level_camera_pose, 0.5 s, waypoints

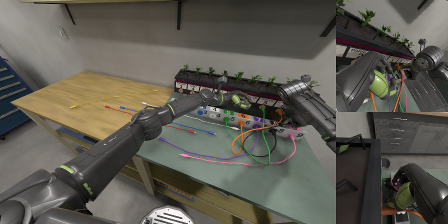R 610 406 384, 27 88 39, 71 10 -70, 10, tips 18 30 106, 18 66 108, 6 43 74, -10 41 66, -21 39 59. L 386 328 406, 82 21 -54, -55 1 -84, 9, tips 18 -30 107, 18 -63 107, 6 -44 74, -10 -40 66, -21 -39 60. Base. Camera 504, 0 68 74, 100 0 0
R653602346527588539571510430010t500500500i500500500m500500500r500500500l500500500 L597582351582521446445501416009t500500500i500500500m500500500r500500500l500500500 B500500500

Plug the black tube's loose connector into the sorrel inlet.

R654610345523588541576510436013t499499501m500500499 L596582351582521447445501416009m500501499r500500499l500500499
